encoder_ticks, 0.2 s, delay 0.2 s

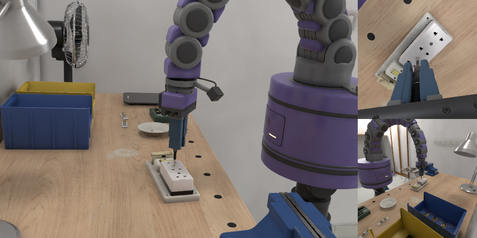R joints -11 14 -19 25 45 14 32, 476 217 114, 0 0 -100, 49 87 0, 14. Torso joints 199. Base. Camera 617 1091 443, -15 -94 -29, -99 14 6
1919,2205,1829,2330,2556,2207,2417,14,199,0,0,2048

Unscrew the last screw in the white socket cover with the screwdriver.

1853,2212,1919,2337,2376,2185,1865,4,199,0,0,2048
